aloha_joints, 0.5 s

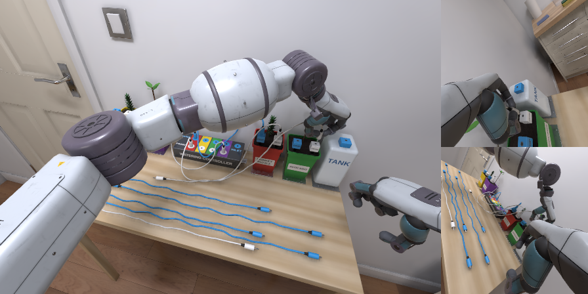R joints 110 80 -62 129 77 -56 13, 655 -295 170, 24 0 -97, 78 59 19, 36, tips 23 19 140, 23 97 141, 9 54 93. L joints 127 10 -77 68 81 -59 -9, 914 -205 198, 23 0 -97, -42 90 -10, 0, tips 23 -43 133, 27 -71 136, 9 -56 77. Torso joints 285. Base. Camera 334 -27 578, 74 18 -65, 25 -97 2
[2.224, 0.166, -1.346, 1.185, 1.410, -1.030, -0.162, 0.00, 0.023, -0.043, 0.133, 0.027, -0.071, 0.136, 0.009, -0.056, 0.077, 1.914, 1.404, -1.077, 2.247, 1.352, -0.970, 0.230, 0.30, 0.023, 0.019, 0.140, 0.023, 0.097, 0.141, 0.009, 0.054, 0.093, 0.285, 0.000, 0.000, 0.000]

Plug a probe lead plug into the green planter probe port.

[2.194, 0.193, -1.349, 1.236, 1.364, -0.972, -0.135, 0.00, 0.026, -0.056, 0.127, 0.029, -0.059, 0.130, 0.009, -0.056, 0.078, 1.913, 1.402, -1.078, 2.245, 1.352, -0.971, 0.229, 0.30, 0.023, 0.020, 0.139, 0.023, 0.097, 0.141, 0.009, 0.054, 0.093, 0.285, 0.000, 0.000, 0.001]
